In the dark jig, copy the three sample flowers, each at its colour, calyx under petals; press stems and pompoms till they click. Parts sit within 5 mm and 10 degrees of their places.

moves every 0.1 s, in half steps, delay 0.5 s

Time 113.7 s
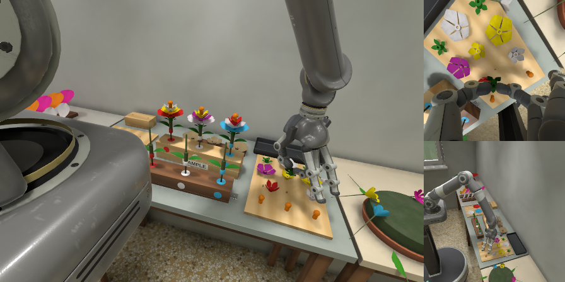C529 R567581371501600501551500414008t500482658i530613666m500513660r470615666e505439345

R399464508501472502500
R396466507499472503500
R395466509498470501500
R396466510498470501500
R396466507498472501500
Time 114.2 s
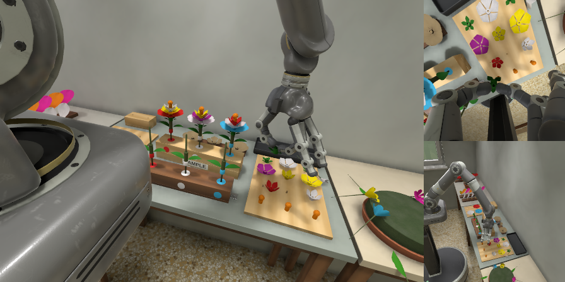C529 R550565372501600500569500427007t500482658i530613666m500513660r470615666e491423338

R396468507498474501500
R395468509498474501500
R402482509499476503500
R414508508499478503500
R438530505498484501500
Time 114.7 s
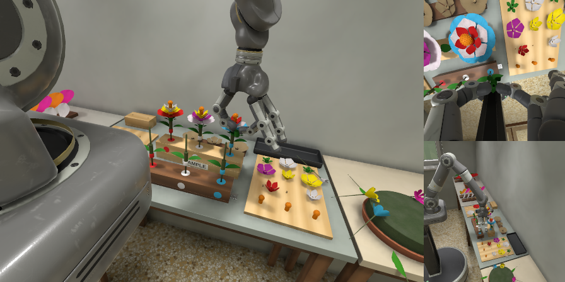C529 R521555375501600501586500450007t500482658i530613666m500513660r470615666e475411327

R471540503498490501500
R491532501501494502500
R500518500
hold
hold
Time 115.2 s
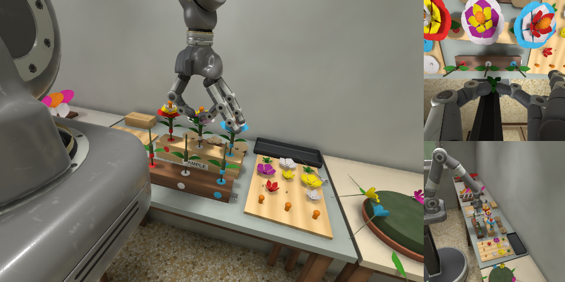C529 R493550377501600501596500472007t500482658i530613666m500513660r470615666e464406318

R500500500
hold
hold
R499504498498500504500
R499508496497500507500
